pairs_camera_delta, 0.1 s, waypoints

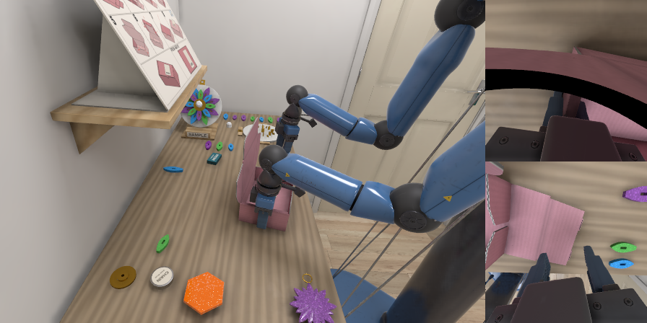R 157 -46 1019, -15 82 55, -22 -57 79, 54. L 60 183 778, -9 85 52, 24 -49 84, 13. Base. Camera 576, 7 -85 -53

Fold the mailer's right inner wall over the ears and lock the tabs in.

R: position x=-1 y=-9 z=+33 rotation rx=-1.9 ry=+13.3 rz=+5.8 grip=-7 | L: position x=+1 y=+18 z=+6 rotation rx=-1.6 ry=+0.1 rz=-0.5 grip=-5 | base forward=+0 left=+0 turn_left=+0.0
